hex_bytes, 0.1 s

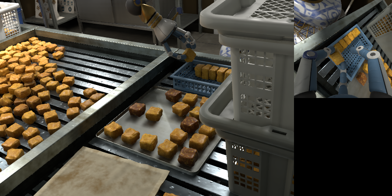R 109 475 1123, 71 68 -19, -20 -6 -98, 45, tips 0 -32 147, 25 15 146, -26 16 146. Base. Camera 590, -5 51 86, 100 10 0

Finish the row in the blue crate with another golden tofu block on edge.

80C80F82A88871F800CAD800800800800800800800800800800800800
